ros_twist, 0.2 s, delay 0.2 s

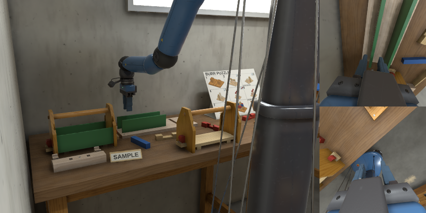R 291 -222 157, 14 1 -99, -13 -99 -3, 46. L 509 471 119, 1 0 -100, -93 -38 -1, 32. Base. Camera -817 426 457, 97 -9 -24, -9 -100 0

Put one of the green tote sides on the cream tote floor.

right_twist: {linear: {x: 0.000, y: 0.000, z: 0.000}, angular: {x: 0.00, y: 0.00, z: 0.00}}
right_gripper: {position: 0.046}
left_twist: {linear: {x: 0.005, y: -0.001, z: -0.071}, angular: {x: 0.00, y: 0.02, z: 0.00}}
left_gripper: {position: 0.032}
cmd_vel: {linear: {x: 0.000, y: 0.000}, angular: {z: 0.00}}
